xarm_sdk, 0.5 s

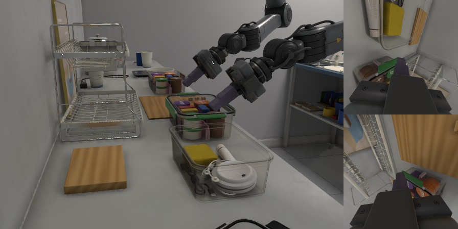R 345 -108 117, 78 12 -61, -62 2 -79, 0. L 355 196 118, 80 -4 -61, 60 -3 80, 0. Base. Camera 631 916 324, -21 -93 -29, -98 22 0
right.set_servo_cartesian([344.6, -108.0, 116.6, -128.0, 5.3, -85.4])
right.set_gripper_position(0)
left.set_servo_cartesian([355.0, 196.3, 117.5, 127.2, 0.1, 87.3])
left.set_gripper_position(0)
base.move(0.0, 0.0, 0.0)

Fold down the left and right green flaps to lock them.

right.set_servo_cartesian([343.0, -100.8, 111.6, -106.7, 1.8, -85.4])
right.set_gripper_position(1)
left.set_servo_cartesian([353.4, 190.7, 112.1, 106.6, 1.0, 83.2])
